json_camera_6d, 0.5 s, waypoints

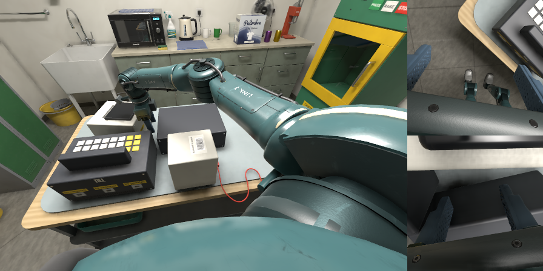R -221 -46 668, 10 69 72, -16 -70 69, 60. L -467 37 201, -16 53 83, 77 -45 45, 105. Base. Head -40 45. Camera 539, 0 -71 -71
{"right": {"position": [-0.221, -0.046, 0.668], "rotation": [-0.982, 0.185, -0.036, -0.158, -0.702, 0.694], "gripper": 0.060}, "left": {"position": [-0.467, 0.037, 0.201], "rotation": [-0.614, -0.714, 0.337, 0.772, -0.454, 0.445], "gripper": 0.105}, "base": [0.000, 0.000, 0.000], "head": [-0.699, 0.784]}

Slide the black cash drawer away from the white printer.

{"right": {"position": [-0.200, -0.048, 0.671], "rotation": [-0.982, 0.184, -0.037, -0.158, -0.703, 0.694], "gripper": 0.060}, "left": {"position": [-0.467, 0.037, 0.201], "rotation": [-0.614, -0.714, 0.337, 0.772, -0.454, 0.445], "gripper": 0.105}, "base": [0.000, 0.000, 0.000], "head": [-0.697, 0.784]}
